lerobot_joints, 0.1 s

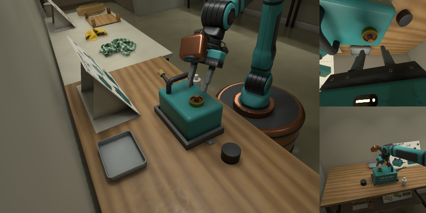R joints -8 1 96 1 50 -1, 784 105 192, 52 9 -85, -16 99 1, 46. Camera 1247 487 583, -49 -62 -62, -74 67 -9
{"j1.pos": -7.9, "j2.pos": 1.5, "j3.pos": 96.2, "j4.pos": 1.3, "j5.pos": 50.2, "j6.pos": -1.4, "grip.pos": 42}

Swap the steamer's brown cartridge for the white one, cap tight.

{"j1.pos": -8.1, "j2.pos": 1.4, "j3.pos": 96.7, "j4.pos": 0.2, "j5.pos": 49.5, "j6.pos": 0.0, "grip.pos": 42}
